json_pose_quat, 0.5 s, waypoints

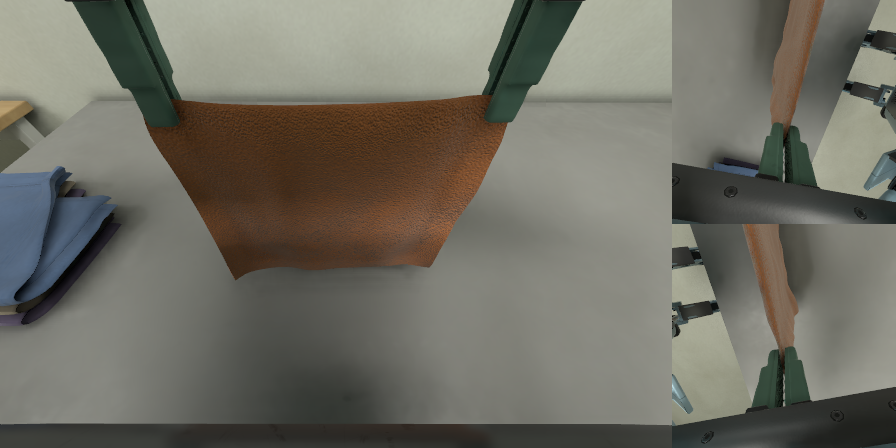R 428 -130 276, -8 0 -100, 100 4 -8, 4. L 419 134 277, -9 -1 -100, -100 -3 9, 4. Base. Head 0 52. Camera 228 0 372, 62 0 -78, 0 -100 0
{"right": {"position": [0.428, -0.130, 0.276], "rotation": [0.030, -0.694, -0.719, 0.029], "gripper": 0.004}, "left": {"position": [0.419, 0.134, 0.277], "rotation": [0.036, 0.718, -0.694, -0.029], "gripper": 0.004}, "base": [0.000, 0.000, 0.000], "head": [0.001, 0.901]}

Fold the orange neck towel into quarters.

{"right": {"position": [0.418, -0.130, 0.276], "rotation": [0.036, -0.708, -0.704, 0.034], "gripper": 0.000}, "left": {"position": [0.419, 0.133, 0.277], "rotation": [0.040, 0.706, -0.707, -0.030], "gripper": 0.000}, "head": [0.001, 0.900]}
